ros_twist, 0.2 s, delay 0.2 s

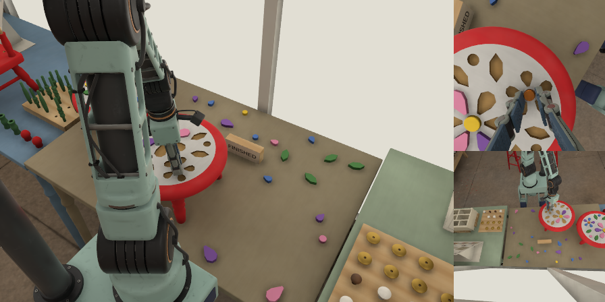R 317 178 182, 6 -4 -100, -74 -67 -1, 25. Base. Camera -148 -296 917, 57 38 -73, 55 -83 -1

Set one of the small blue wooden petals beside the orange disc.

twist: {linear: {x: 0.102, y: -0.078, z: 0.073}, angular: {x: 0.00, y: 0.00, z: -0.16}}
gripper: {position: 0.036}
cmd_vel: {linear: {x: 0.000, y: 0.000}, angular: {z: 0.00}}
